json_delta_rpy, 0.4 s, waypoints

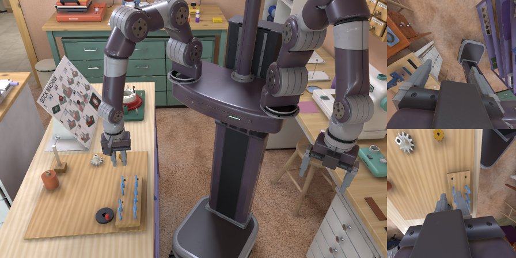R 390 -252 964, -1 -2 -100, -65 76 0, 24. L 273 389 1153, 0 0 -100, 0 -100 0, 94. Base. Camera 924 372 1738, -68 -40 -62, -53 85 3

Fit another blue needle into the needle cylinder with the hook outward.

{"right": {"position": {"x": 21.0, "y": 21.8, "z": -28.7}, "rotation": {"roll": 1.1, "pitch": -0.8, "yaw": -2.5}}, "left": {"position": {"x": -0.2, "y": -0.1, "z": 0.0}, "rotation": {"roll": -0.1, "pitch": 0.0, "yaw": 0.0}}}
